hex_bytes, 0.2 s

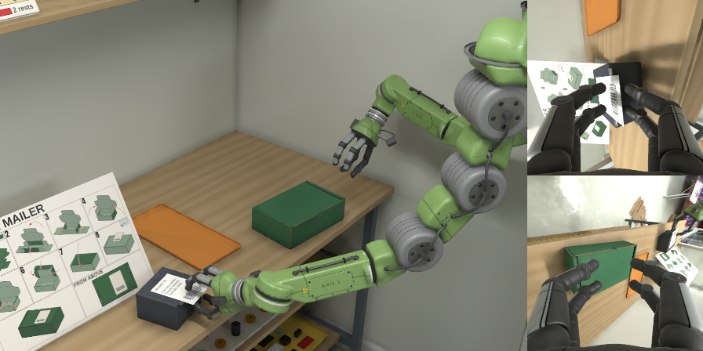R 254 903 1750, -51 75 -42, -44 -65 -63, 44, tips 18 -30 147, 18 30 147, -18 30 147, -18 -29 147. L -124 1009 1304, -67 47 58, 35 88 -31, 26, tips 18 21 146, 18 -21 147, -18 -21 146, -18 21 147. Base. Camera 1091, 1 47 88, 100 -3 0

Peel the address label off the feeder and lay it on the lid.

800800800800800800A64800800800800800800800800800800800800800800800800800800CE38007E580080081D80580081B7FF8007E5804800800800
